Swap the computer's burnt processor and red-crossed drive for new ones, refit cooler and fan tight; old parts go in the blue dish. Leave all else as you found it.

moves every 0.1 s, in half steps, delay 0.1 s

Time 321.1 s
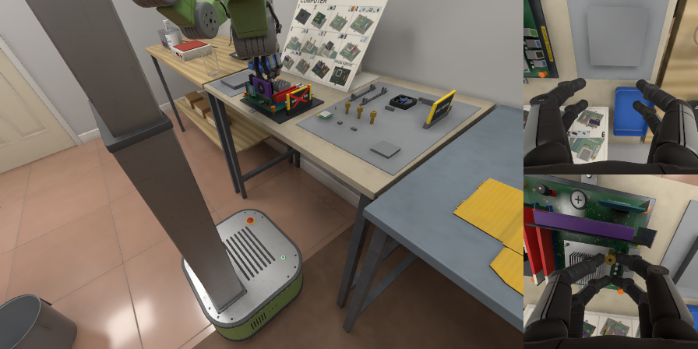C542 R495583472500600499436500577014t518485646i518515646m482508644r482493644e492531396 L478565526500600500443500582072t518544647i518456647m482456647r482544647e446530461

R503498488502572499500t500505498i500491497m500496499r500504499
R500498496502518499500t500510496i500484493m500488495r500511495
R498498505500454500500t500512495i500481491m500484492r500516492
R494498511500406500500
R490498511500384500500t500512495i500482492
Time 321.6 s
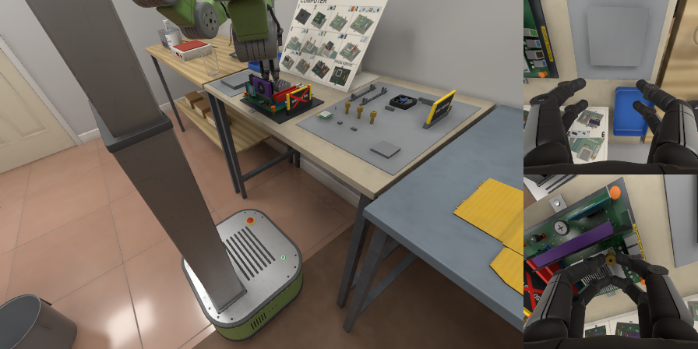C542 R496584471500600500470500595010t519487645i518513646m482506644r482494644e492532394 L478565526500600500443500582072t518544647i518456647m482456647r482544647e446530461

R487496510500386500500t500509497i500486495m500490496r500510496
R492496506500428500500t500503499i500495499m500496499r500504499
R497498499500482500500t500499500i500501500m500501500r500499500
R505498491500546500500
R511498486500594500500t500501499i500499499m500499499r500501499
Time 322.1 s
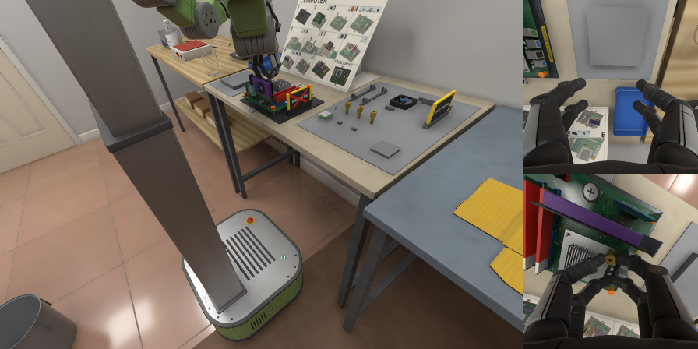C542 R494583473500600500415501552012t519486646i518514646m482507645r482494645e491530397 L478565526500600500443500582072t518544647i518456647m482456647r482544647e446530461

R510500484500618500500t500501499i500499499m500499499r500501499
R508500483500612500500t500500501i500499500m500503502r500497502
R505498487502570499500t500504499i500492497m500496499r500504499
R501498493502526499500t500510496i500485494m500489495r500512495
Rt500510496i500484494m500487494r500513494
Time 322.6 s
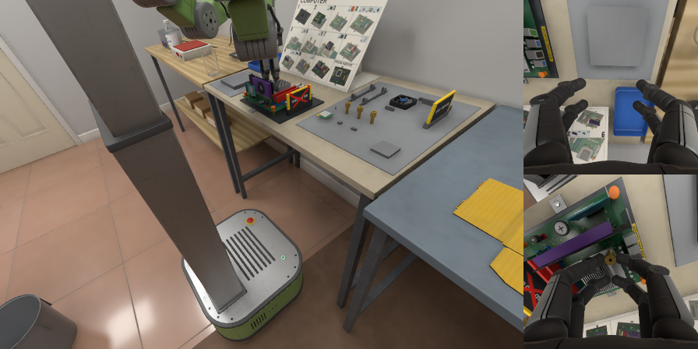C542 R497583470500600500482500598012t519486646i518514646m482508645r482492645e492533394 L478565526500600500443500582072t518544647i518456647m482456647r482544647e446530461

Rt500505498i500491497m500495498r500505498
Rt500503499i500494498m500497499r500503499
hold
R499498498500492500500i500495498m500498499r500503499
R497498504500450500500
R494498510500406500500t500503499r500502499
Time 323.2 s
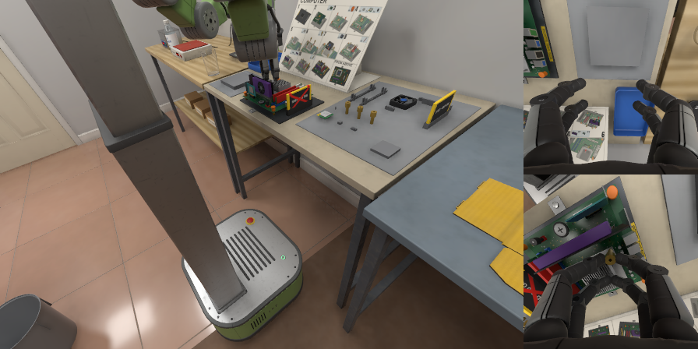C542 R496583471500600500478500598011t519486646i518513646m482507645r482494645e492533394 L478565526500600500443500582072t518544647i518456647m482456647r482544647e446530461

R491498513500384500500i500493498m500497499r500503499
R487498510500388500500i500494498
R491498504500428500500t500501500i500498500m500499500r500501500
R497498499500482500500t500499500i500501500m500501500r500499500
R506498493500546500500i500502500m500501500r500499500
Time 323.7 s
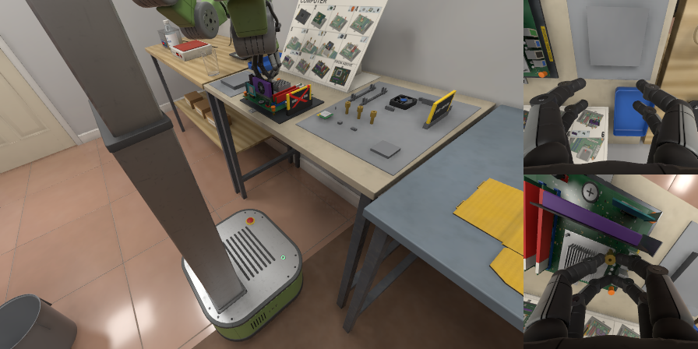C542 R494583474500600500414500551012t519486646i518514646m482507645r482494645e491530397 L478565526500600500443500582072t518544647i518456647m482456647r482544647e446530461

R511500486500594500500t500501500i500500499m500499500r500501500
R511500481500618500500t500501500i500501500m500500499r500500499
R508498483502612499500t499500500m500503501r500498501
R503498488502570499500t500505498i500492498m500496499r500505498
R500498496500518500500t500510496i500485494m500488495r500513494
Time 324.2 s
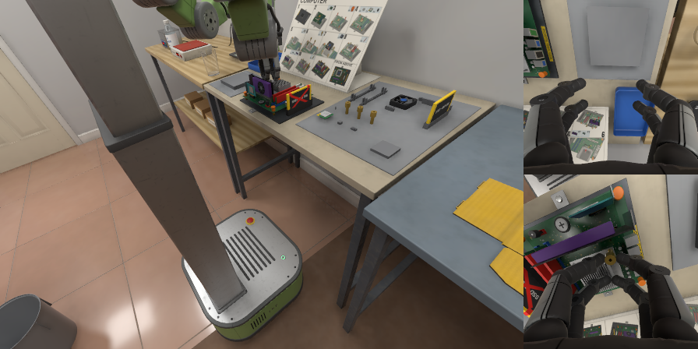C542 R496583471500600500479500598014t518485646i518515646m482509645r482492645e492532394 L478565526500600500443500582072t518544647i518456647m482456647r482544647e446530461

R497498504500456500500t500513494i500481492m500483492r500517491
R494498511500406500500t500511495i500483493m500486493r500514493
R488498512500382500500t500510496i500485494m500487494r500513494
R487498510500388500500t500507497i500489496m500491496r500509496
R491498504500430500500t500503499i500496499m500497499r500503499
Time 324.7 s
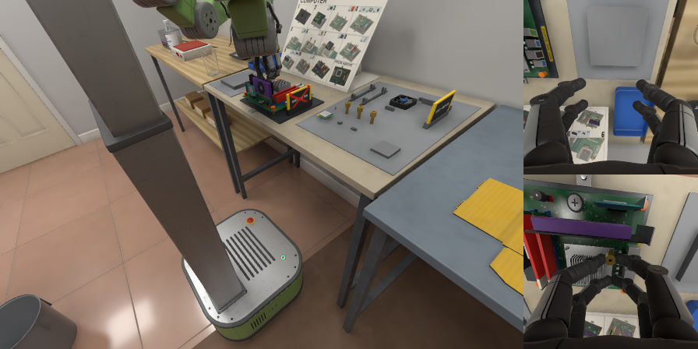C542 R495583473500600500426500567010t518487646i518513645m482506644r482495644e492531396 L478565526500600500443500582072t518544647i518456647m482456647r482544647e446530461

R497498499500482500500t500500499i500501500m500501500r500499500
R506498493500544500500t500499500i500501500m500501500
R509498487500594500500t500501500i500500499m500499500
R509498482500618500500t500501500m500500499
R507498481502612499500t500499500i500500501m500502501r500498501
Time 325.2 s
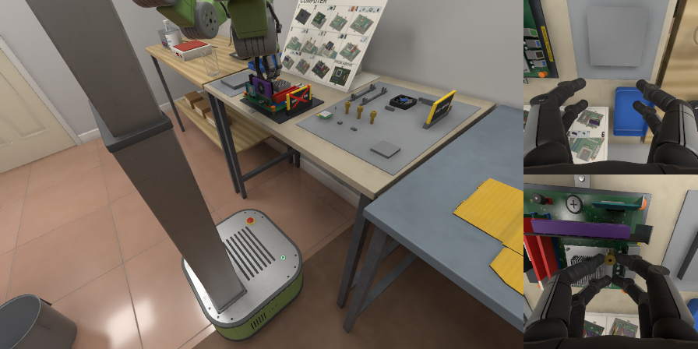C542 R496583472500600499444501583014t518485646i518515646m482508645r482493645e492531396 L478565526500600500443500582072t518544647i518456647m482456647r482544647e446530461

R505498487502572499500t500504498i500493498m500495498r500505498
R502500495500518500500t500510496i500485495m500487495r500512495
R498500505500454500500t500512495i500481492m500483492r500516492
R494500511500406500500
R490498511500384500500t500512496r500515493
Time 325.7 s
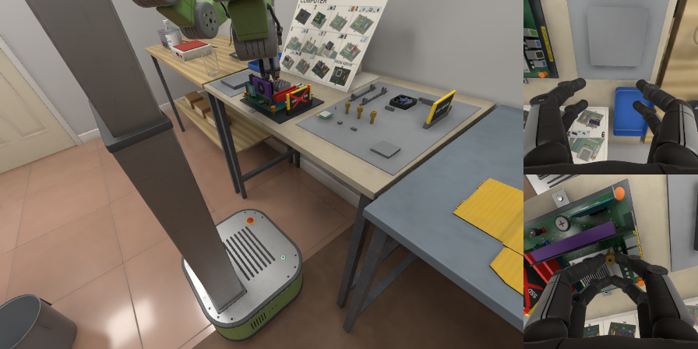C542 R496583471500600500461500592010t518487645i518512645m482506644r482495644e492532395 L478565526500600500443500582072t518544647i518456647m482456647r482544647e446530461

R489498510500388500500t500509497i500488495m500489495r500511495
R491498504500428500500t500503499i500496499m500496499r500504499
R497498499500480500500t500499500i500501500m500501500r500499500
R506498493500546500500t500498500r500499500
R510500489500594500500t500501499i500499499m500499499r500501499
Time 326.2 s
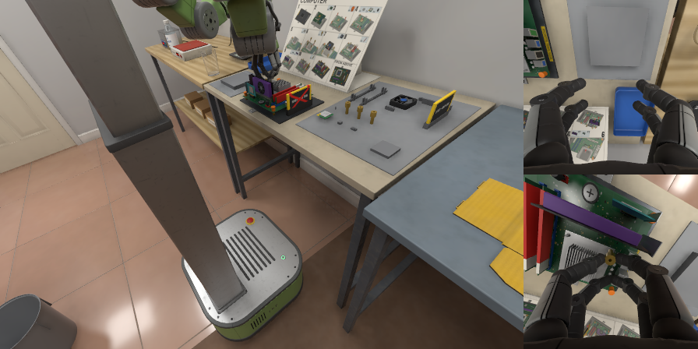C542 R494583473500600499417500555013t519486646i518514646m482507645r482494645e491530397 L478565526500600500443500582072t518544647i518456647m482456647r482544647e446530461

R510500484502616499500t500500499m500499499r500501499
R509498481502612499500t500501500m500501501r500500501
R504498485500572500500t500506498i500491497m500493497r500507497
R499500494500518500500t500511497i500484494m500486494r500514494
R498500505500454500500t500511496i500481492m500484492r500516492
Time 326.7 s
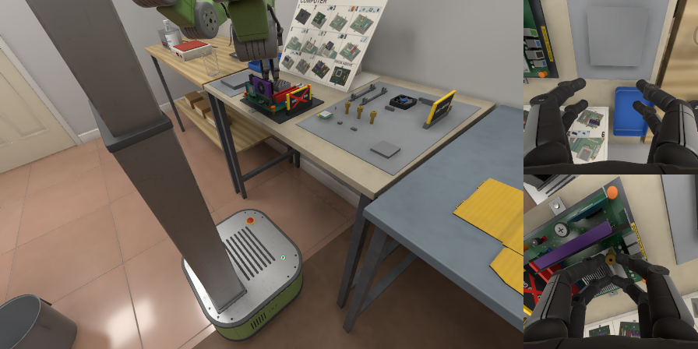C542 R496583470500600500484500599011t519487645i518514646m482507645r482495645e492532394 L478565526500600500443500582072t518544647i518456647m482456647r482544647e446530461

R494498511500406500500t500511495r500516492
R490498511500384500500t500511496i500483493m500486493r500514493
R487498510500388500500t500508497i500488495m500490495r500510495
R491498504500428500500t500502499i500496499m500496499r500504499
R497498499500482500500t500499500i500501500m500501500r500499500
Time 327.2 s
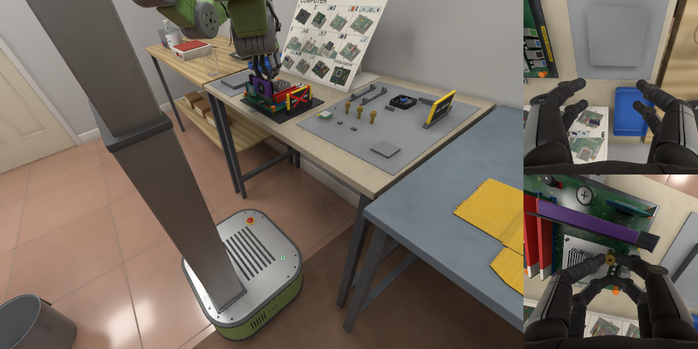C542 R494583473500600499416501555010t519487646i518513645m482506645r482495645e491530397 L478565526500600500443500582072t518544647i518456647m482456647r482544647e446530461

R506500493500546500500t500499500i500501500m500501500r500499500
R511500486502594499500t500501499i500499499m500499499r500501499
R509498482502616499500t500500499i500500499m500500499r500500499
R508498483500612500500t500501500i500499500m500501501r500500501
R505498487500572500500t500505499i500491497m500493498r500507497
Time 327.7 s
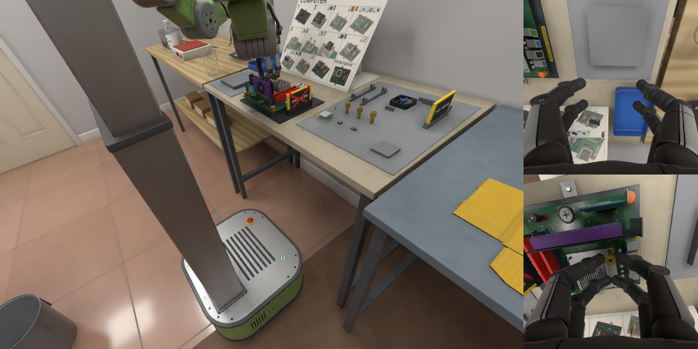C542 R496583471500600500464500593014t519485645i518515646m482508645r482493645e492531395 L478565526500600500443500582072t518544647i518456647m482456647r482544647e446530461

Rt500511496i500484494m500486494r500514493
Rt500512495i500482492m500484492r500516491
Rr500516492
Ri500483493r500515493
Rm500486493
R499498498500492500500t500510496i500484493r500514493
R496498506500450500500i500484494m500487494
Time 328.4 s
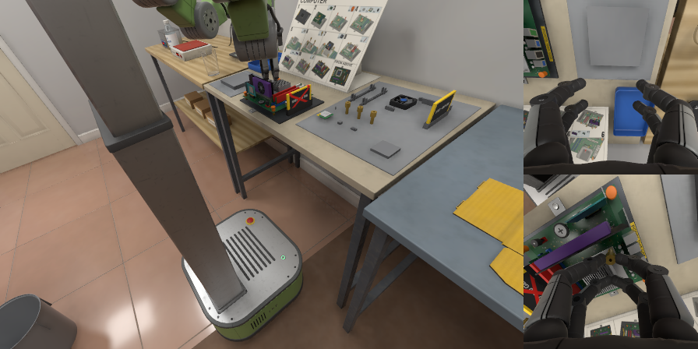C542 R497583470500600500484500599010t519487645i518513645m482506645r482495645e492532394 L478565526500600500443500582072t518544647i518456647m482456647r482544647e446530461

R494498511500406500500t500509496i500485494r500513494
R491498513501384502500i500486494m500488494r500512494
R487500510501388502500t500507497i500490496m500491496r500509496
R491498504500430500500t500502499i500496499m500497499r500503499
R497498499500482500500t500499500i500501500m500501500r500499500
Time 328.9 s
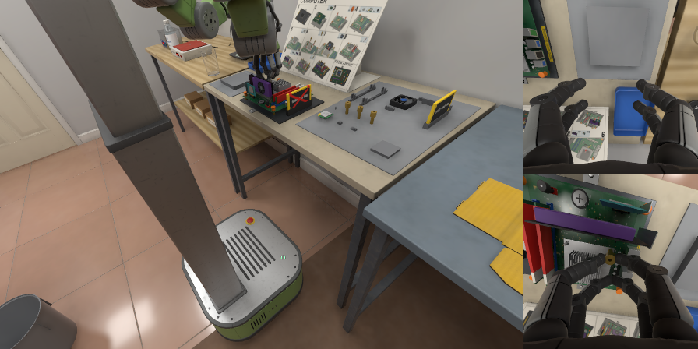C542 R495583473500600500420500560010t519487646i518512645m482507645r482495645e492530397 L478565526500600500443500582072t518544647i518456647m482456647r482544647e446530461

R506500493500546500500t500499500i500501500m500501500
R511500486502594499500t500501500m500500499
R511500481502618499500t500500499
R507498481500612500500t500499500m500502501r500498501
R503498488500570500500t499504499i500492497m500495498r500505498
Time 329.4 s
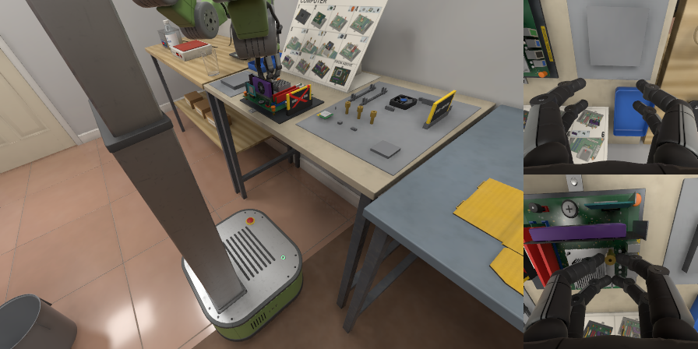C542 R496583472500600500454500589014t519485646i518515646m482508645r482494645e492531395 L478565526500600500443500582072t518544647i518456647m482456647r482544647e446530461

R500498496500518500500t500510497i500485494m500487495r500513494
R498498505500456500500t500512495i500481492m500483492r500517491
R494498511500406500500r500515492
R491498513500382500500t500511496
R489498510500388500500t500509497i500487495m500489495r500512495
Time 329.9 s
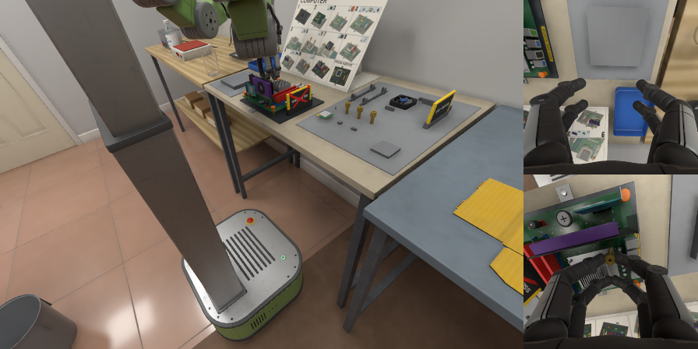C542 R496583472500600500452500587010t519487645i518512645m482506644r482495644e492531395 L478565526500600500443500582072t518544647i518456647m482456647r482544647e446530461

R491498504500430500500t500503499i500496499m500496499r500504499
R497498499500482500500t500499500i500501500m500501500r500499500
R506498493500544500500t500499500m500501500
R512498488502594499500t500501499i500499499m500499499r500501499
R509500482502616499500t500501499i500499499m500499499r500501499
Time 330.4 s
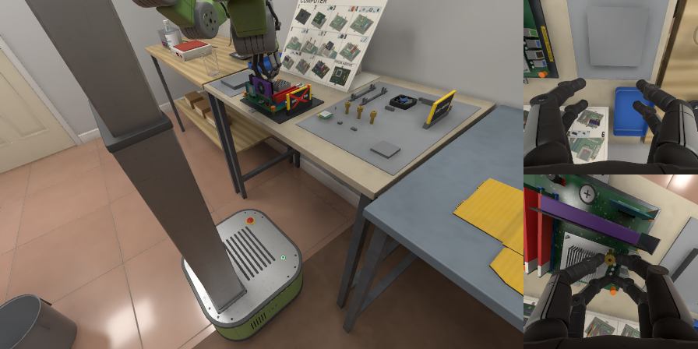C542 R495583473500600499422501562013t519485646i518514646m482508645r482494645e492530397 L478565526500600500443500582072t518544647i518456647m482456647r482544647e446530461

R507500481500612500500t499501500i500499500m500501501r500499501
R505498487500572500500t499506498i500491497m500493497r500507497
R502498495500520500500t500510497i500484494m500486494r500514494
R498498505500454500500t500511495i500482492m500484492r500516492
R494498511500404500500t500511496i500482492
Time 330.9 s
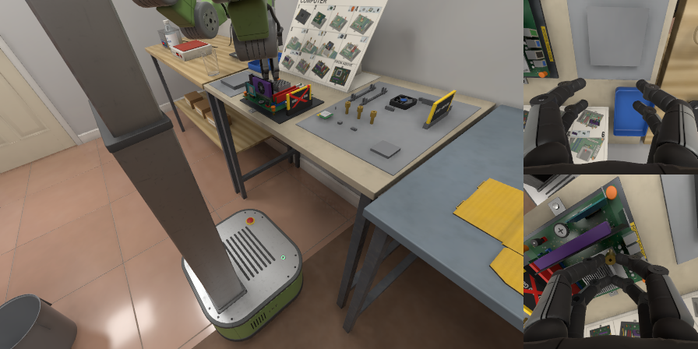C542 R496583470500600500482500598010t518487645i518513645m482507645r482495645e492532394 L478565526500600500443500582072t518544647i518456647m482456647r482544647e446530461

R490498511500384500500m500485493
R487498510501388502500t500508497i500487495m500489495r500511495
R491498504501428502500t500503499i500496499m500496499r500504499
R497498499500482500500t500499500i500501500m500501500r500499500
R506498493500546500500i500501500m500501500
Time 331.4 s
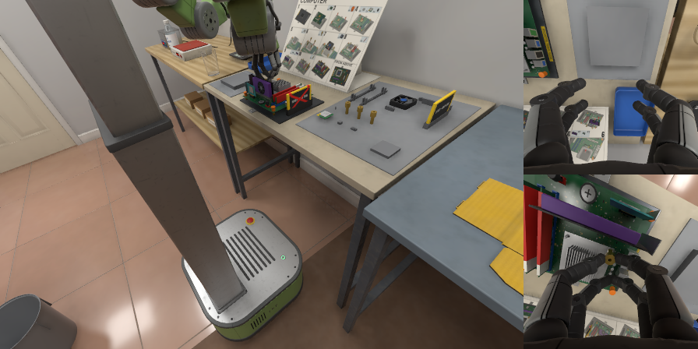C542 R494583473500600499414500552011t519486646i518513646m482507645r482495645e491530397 L478565526500600500443500582072t518544647i518456647m482456647r482544647e446530461

R509500487502594499500t500501499i500499499m500499499r500501499
R509500482502616499500t500501499i500499499m500499499r500501499
R507500481500612500500t500501500i500499500m500500501r500500501
R506498489500572500500t500506498i500491497m500493497r500507497
R502498495500518500500t500511496i500484493m500486493r500514493
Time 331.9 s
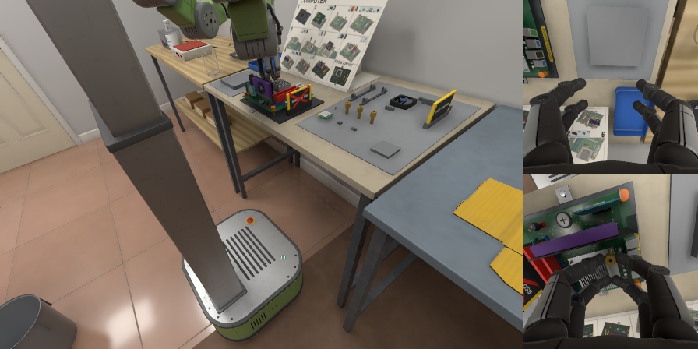C542 R496583471500600500472500596014t518485646i518514646m482508645r482493645e492532394 L478565526500600500443500582072t518544647i518456647m482456647r482544647e446530461

R497498504500454500500t500512495i500482492m500484492r500516492
R494498511500406500500i500482492
R489498514500384500500
R487498510500388500500t500508497i500487495m500489495r500511495
R491498504500428500500t500503499i500496499m500496499r500504499
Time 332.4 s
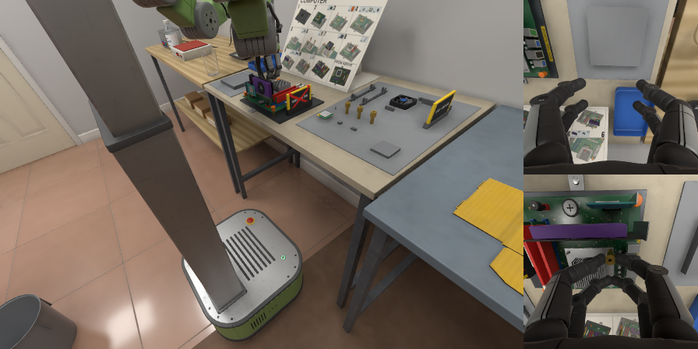C542 R495583473500600500434500575010t519487645i518512645m482506644r482495644e492530396 L478565526500600500443500582072t518544647i518456647m482456647r482544647e446530461

R497498499500482500500t500500499i500501500m500501500r500499500
R506498493500546500500t500499500i500502500
R512498488502594499500t500501499i500500499m500499499r500501499
R509498482502616499500t500501500i500500499m500500499r500500499
R507500481500612500500t500499500i500501500m500502501r500498501
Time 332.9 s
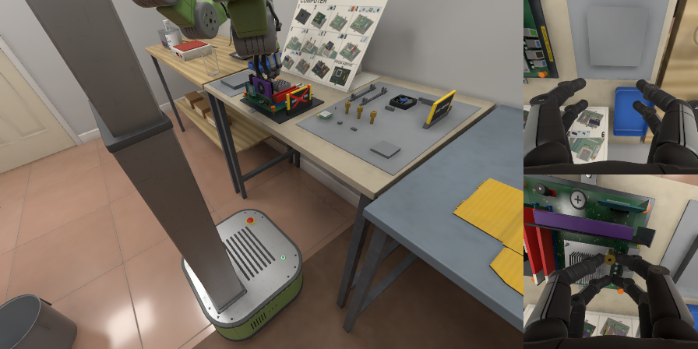C542 R496583473500600500436500577014t519485646i518514646m482508645r482494645e492530396 L478565526500600500443500582072t518544647i518456647m482456647r482544647e446530461

R503498488500572500500t500504499i500493498m500495499r500505498
Rt500509497i500486495m500488495r500510495
Rt500512495i500482493m500484492r500517492
hold
Rt500512495m500485493
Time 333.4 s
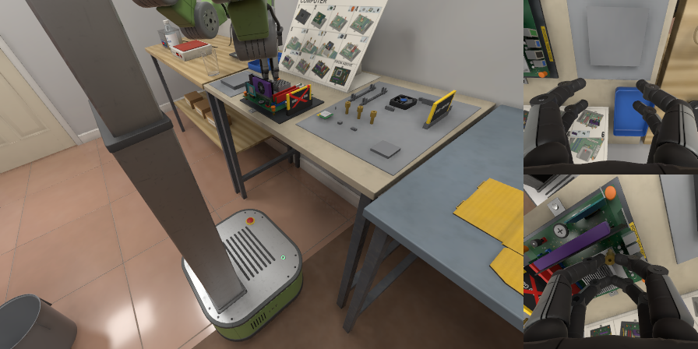C542 R496583471500600500484500599010t519486645i518512645m482506644r482496644e492532394 L478565526500600500443500582072t518544647i518456647m482456647r482544647e446530461

hold
R499498498500492500500
R497498504500452500500
R494498510500406500500
R490498511501384502500t500510496m500486493r500514493
R489498510501388502500t500508497i500488495m500490495r500511495e496496511
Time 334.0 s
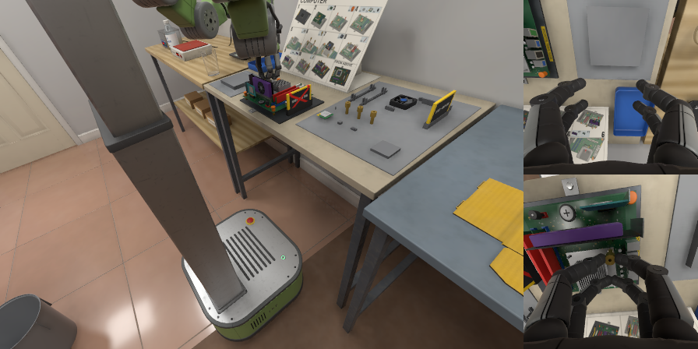C542 R496583472500600500442500582010t519487645i518512645m482506645r482496645e492531395 L478565526500600500443500582072t518544647i518456647m482456647r482544647e446530461

R493498503500428500500t500503499i500496499m500496499r500504499e497500508
R497498499500482500500t500499500i500501500m500501500r500499500
R506500493500546500500i500501500m500501500
R511500486500594500500t500501499i500499499m500499499r500501499
R511500481500616500500t500501500i500500499m500500499r500500499
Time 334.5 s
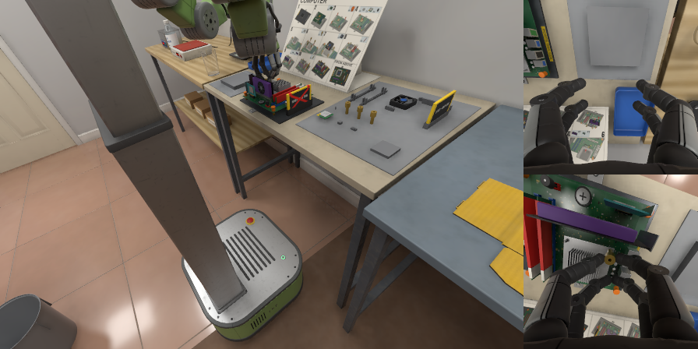C542 R495583473500600500428500569013t519485646i518514646m482508645r482494645e492531397 L478565526500600500443500582072t518544647i518456647m482456647r482544647e446530461

R508498483500612500500i500499500m500500501r500500501
R503498488499572498500t500505498i500491497m500493497r500507497
R500498496500518500500t500510496i500484494m500486494r500514494
R495500504500454500500t500512495i500482493m500484492r500516492
R494498510500406500500
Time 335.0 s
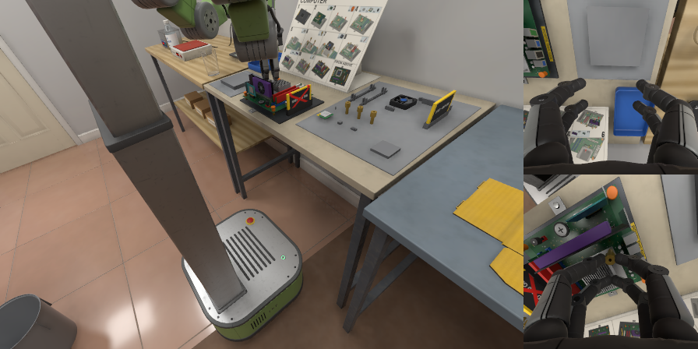C542 R496583471500600500478500598010t519487645i518513645m482507645r482495645e492533394 L478565526500600500443500582072t518544647i518456647m482456647r482544647e446530461

R490498511500384500500r500515492
R489498510500386500500t500509497i500487495m500488495r500512495
R491498504501428502500t500503499i500495498m500496498r500504498
R497498499503482501500t500499500i500500499m500501500r500499500
R506498493502546499500t500499500i500501500m500501500r500499500
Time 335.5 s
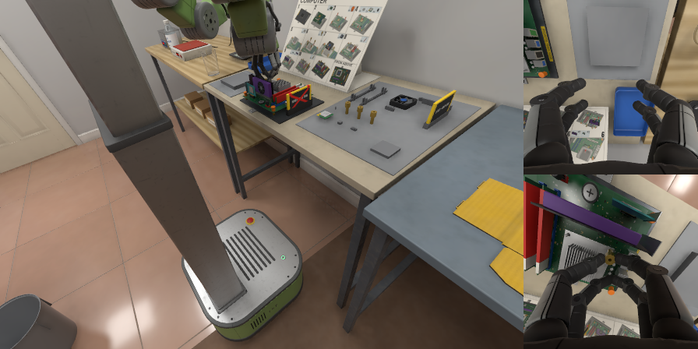C542 R494583474500600499414500551011t519486646i518513645m482507645r482495645e491530397 L478565526500600500443500582072t518544647i518456647m482456647r482544647e446530461

R511500486500594500500t500501500i500499500m500499500r500501500
R509500482500616500500t500500499i500499500m500500499r500500499
R507500481500612500500t499500500i500501500m500502501r500498501
R505498487500572500500t500504499i500493498m500495498r500505498
R502498495500518500500t500510497i500486495m500487495r500513495
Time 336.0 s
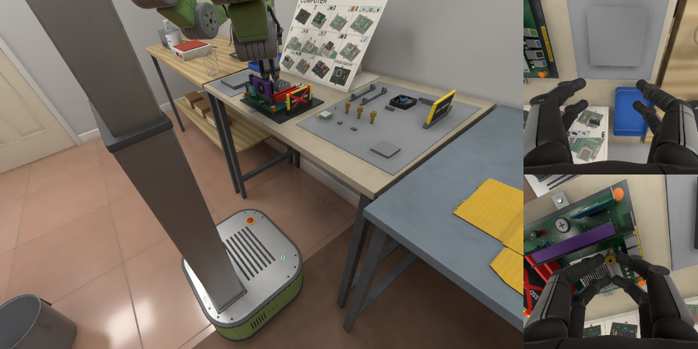C542 R496583471500600500479500598014t518485646i518515646m482509645r482493645e492532394 L478565526500600500443500582072t518544647i518456647m482456647r482544647e446530461

R498498505500454500500t500512495i500482492m500483492r500517491
R494498511500406500500t500506497i500488495m500491496r500510495
R491498513500384500500t500504498i500492497m500494497r500506497
R487498510500388500500t500503499i500494498m500495498r500505498
R491498504500428500500t500502499i500498499m500498499r500502499
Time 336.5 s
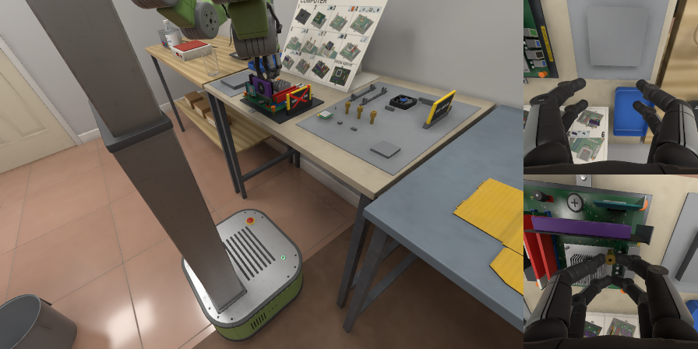C542 R495583473500600499426500568011t519486645i518513645m482507645r482495645e492531396 L478565526500600500443500582072t518544647i518456647m482456647r482544647e446530461

R497498499502482499500t500501500i500501500m500499500r500500499
R506498493502546499500t500499500i500501500m500501500r500499500
R509498487500594500500t500500499m500500499
R509498482500616500500t500500499i500501500m500501500
R507500481500612500500t500499500m500502501r500498501
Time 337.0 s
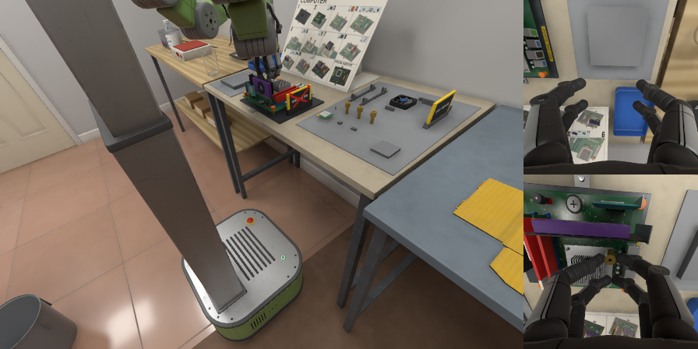C542 R496583472500600500445500583014t519485646i518515646m482508645r482494645e492531396 L478565526500600500443500582072t518544647i518456647m482456647r482544647e446530461

R505498487500572500500t500504499i500493498m500495499r500505498
R502498495500518500500t500509497i500485494m500488494r500510494
R497498504500454500500t500512496i500482492m500483492r500516492
R493498512500406500500m500485493
R489498514500382500500
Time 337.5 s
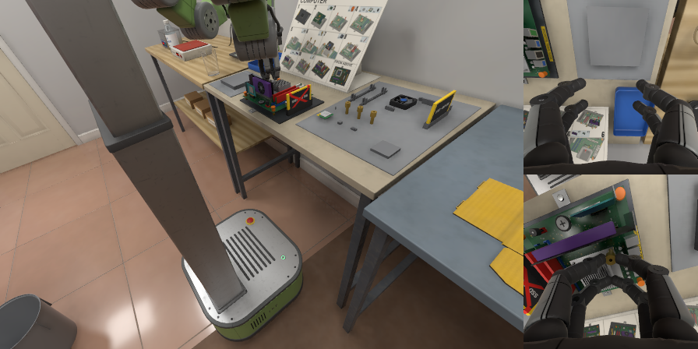C542 R496583471500600500461500592010t519487645i518513645m482506644r482495644e492532395 L478565526500600500443500582072t518544647i518456647m482456647r482544647e446530461

R487498510501386502500t500508497i500487495m500489495r500511495
R491498504501428502500t500503499i500496499m500496499r500504499
R497498499502482499500t500500499i500501500m500501500r500499500
R506498493502546499500t500499500i500502500
R511500486500594500500t500501499i500500499m500499499r500501499
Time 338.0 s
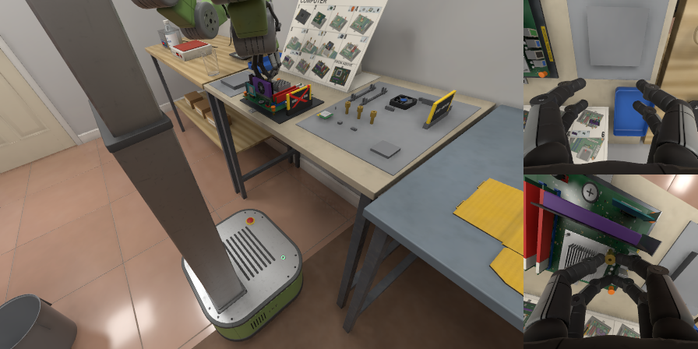C542 R494583473500600500417500555013t519485645i518514646m482508645r482494645e491530397 L478565526500600500443500582072t518544647i518456647m482456647r482544647e446530461

R509500482500616500500m500499499r500500499
R507498481500614500500t500499501i500501501m500502502r500497502
R505498487500572500500t500503500i500493499m500495499r500505499
Rt500509497i500486495m500488495r500512495
Rt500510496i500484494m500486493r500514493
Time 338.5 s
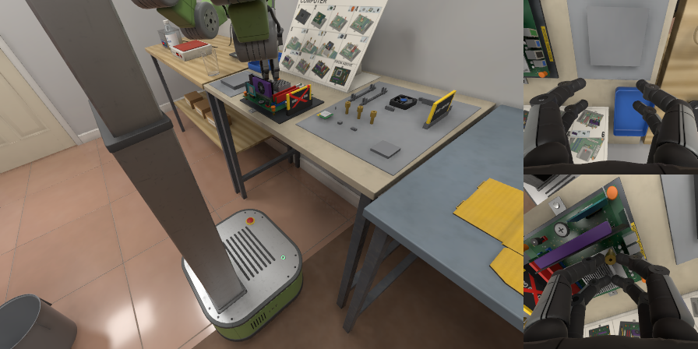C542 R497583470500600500484500599012t519486646i518514646m482507645r482494645e492533394 L478565526500600500443500582072t518544647i518456647m482456647r482544647e446530461

Rt500504498i500492497m500494497r500506497
Rt500502499i500495498m500497499r500503499
R499498498500500500500i500496498
R499498498500492500500i500495498r500504498
R495498504500452500500t500504499i500494498m500495498r500506498
R494498511500406500500i500493498m500494498
R491498513500384500500t500505498i500492497m500493497r500507497
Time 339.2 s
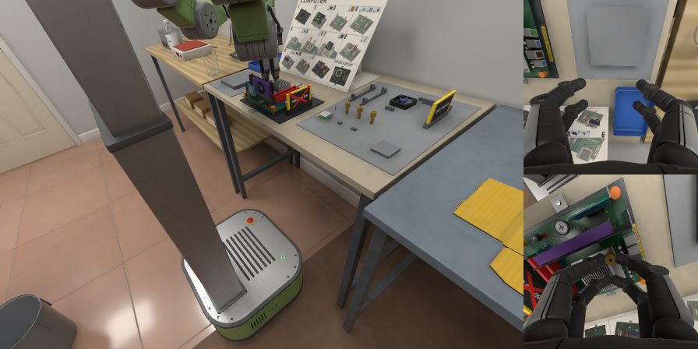C542 R496583471500600500470500595011t519486646i518514645m482507645r482495645e492532395 L478565526500600500443500582072t518544647i518456647m482456647r482544647e446530461

R487498510502388499500t500504499i500494498m500494498r500506498
R491498504503430501500t500501499i500498499m500498499r500502499
R497498499501482502500t500499500i500501500m500501500r500499500
R506500493500546500500t500499500i500502500m500502500r500498500
R511500486500594500500t500501500i500501500m500500499r500500499
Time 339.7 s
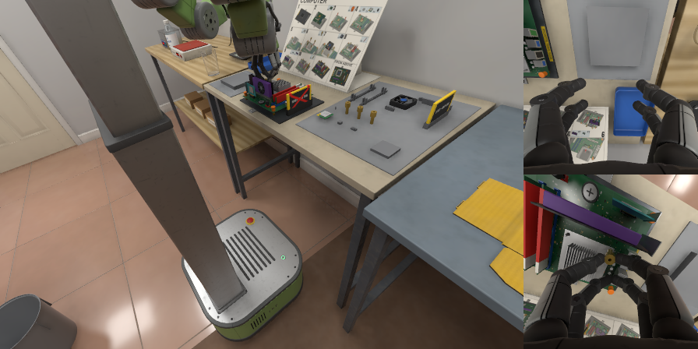C542 R494583474500600500415500552013t519485646i518514646m482508646r482494645e491530397 L478565526500600500443500582072t518544647i518456647m482456647r482544647e446530461

R511500481500616500500t500500499i500501500m500501500r500499500
R508498483500612500500t500499500i500502501m500502501r500498501
R503498488500572500500t500504499i500494498m500495498r500505498
R500498496500518500500t500509497i500486495m500488495r500510495
R497498504500454500500t500513495i500482492m500483491r500517491
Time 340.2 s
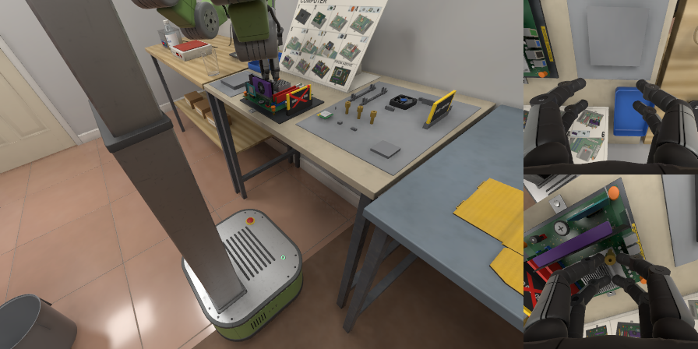C542 R496583470500600500482500598014t519485646i518515646m482509645r482493645e492532394 L478565526500600500443500582072t518544647i518456647m482456647r482544647e446530461

R494498511500406500500m500485493
R489498514500384500500i500483493m500485493
R487496510502388499500t500508497i500487495m500489495r500512495
R491496504502428499500t500503499i500496499m500496499r500504499
R497498499500482500500t500500499i500501500m500501500r500499500
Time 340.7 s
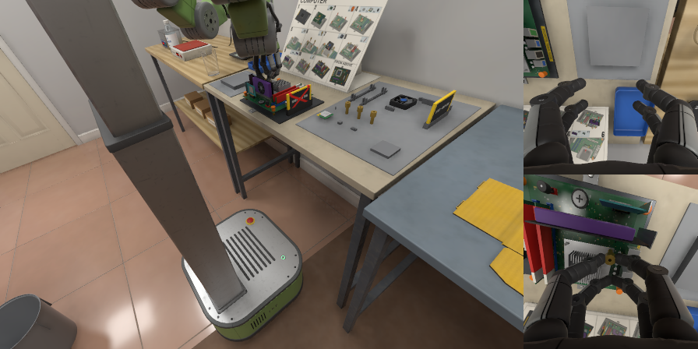C542 R495583473500600500420500560010t519487646i518512645m482506644r482495644e492530397 L478565526500600500443500582072t518544647i518456647m482456647r482544647e446530461

R506498493500546500500t500499500i500502500
R511498486500594500500t500501499i500499499m500499499r500501499
R509500482500618500500t500501499i500500499m500499499r500500499
R508498483500612500500t499500500i500499500m500501501r500499501
R505498487500570500500t499505499i500492498m500494498r500506498
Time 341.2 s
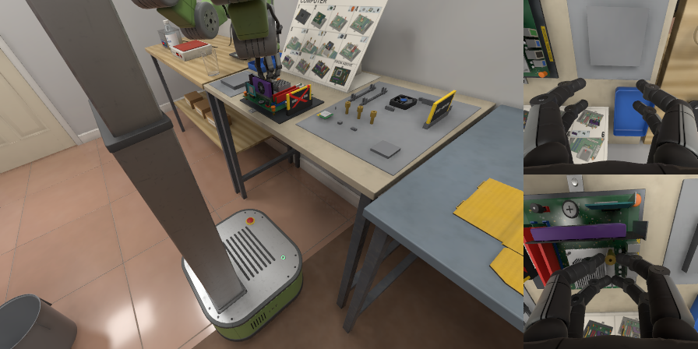C542 R496583472500600500454500589014t519485645i518515645m482508645r482493645e492532395 L478565526500600500443500582072t518544647i518456647m482456647r482544647e446530461

R502500495500518500500t500510496i500485494m500486494r500514494
R495500504500456500500t500511495i500482492m500484492r500516492
R493498512500406500500t500511496
R490498511500382500500i500483493
R487498510500388500500t500508497i500488495m500489495r500511495
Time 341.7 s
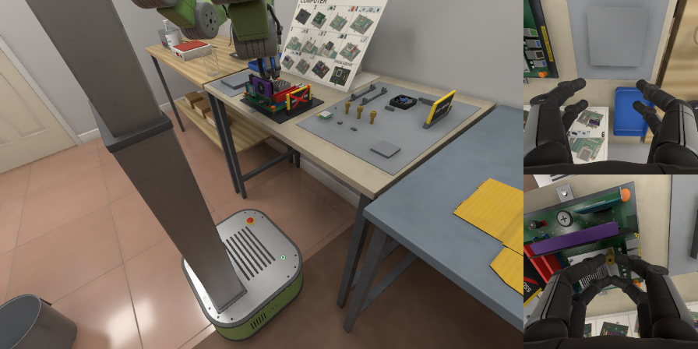C542 R496583472500600500452500588010t518487645i518512645m482506644r482495644e492531396 L478565526500600500443500582072t518544647i518456647m482456647r482544647e446530461

R491498504501428502500t500503499i500496499m500496499r500504499
R497498499503482501500t500500499i500501500m500501500r500499500
R506500493502546499500t500499500m500501500r500499500
R511500486500594500500t500501499i500499499m500499499r500501499
R509498482500616500500t500501499i500500499m500499499r500501499
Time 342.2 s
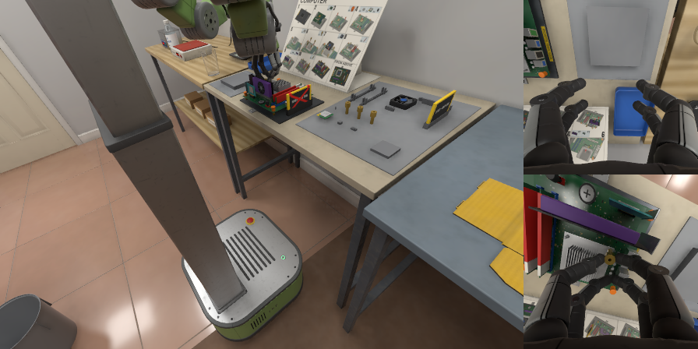C542 R495583473500600500422500562013t518485646i518514645m482508645r482493645e492530396 L478565526500600500443500582072t518544647i518456647m482456647r482544647e446530461

R508498483500612500500t500500501i500499500m500500501r500500501
R505498487500572500500t500504499i500491498m500493498r500507498
R502500495500518500500t500510496i500485494m500486493r500514493
R497500504500454500500t500512495i500483493m500484492r500516492
R494498510500406500500i500483493m500484492r500516492
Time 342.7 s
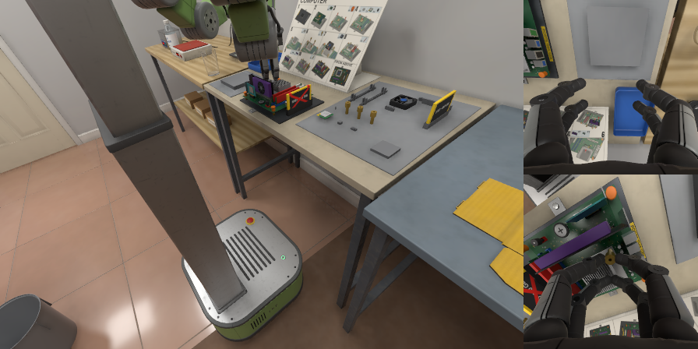C542 R497583471500600500482500598011t518486645i518513645m482506645r482495645e492532394 L478565526500600500443500582072t518544647i518456647m482456647r482544647e446530461

R490498511500384500500
R487498510500388500500t500508497i500487495m500488495r500512495
R491498504500428500500t500503499i500495498m500496498r500504498
R497498499502480499500t500499500i500501500m500501500r500499500
R506498493502546499500i500501500r500499500
